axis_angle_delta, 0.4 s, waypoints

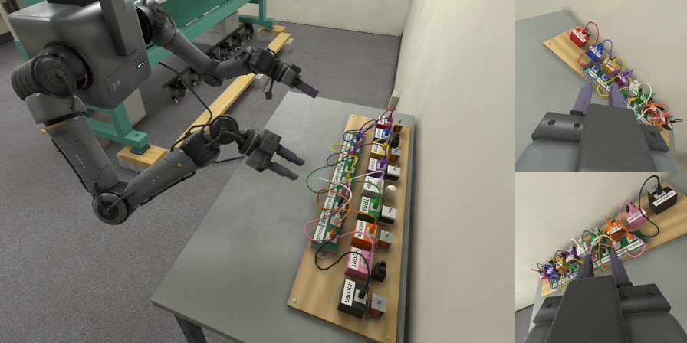R 656 -201 199, 89 0 -45, -22 -88 -43, 33. L 656 199 200, 89 0 -45, 22 -88 42, 33. Base. Camera 697 -771 734, -17 70 -69, 97 24 0

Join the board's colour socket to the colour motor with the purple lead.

right position: 0.0 0.0 0.0
left position: 0.0 0.0 0.0; rotation: -0.88 0.28 0.38 0.2
base: 0.0 0.0 -1.8
